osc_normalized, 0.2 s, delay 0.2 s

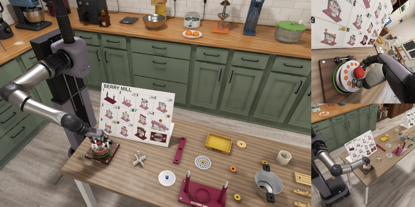R 454 -329 95, 0 0 -100, 78 63 0, 40, tips 13 13 104, 20 66 105, 5 65 105, -8 34 55. Base. Camera 1037 -807 921, -36 68 -64, 89 46 -1

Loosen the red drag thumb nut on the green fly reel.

[0.000, 0.000, 0.000, 0.000, 0.000, 0.000, 0.21, 0.001, 0.045, 0.000, 0.000, -0.043, 0.000, 0.000, -0.049, 0.000, 0.000, 0.000, 0.000, 0.000, 0.000, 0.000]
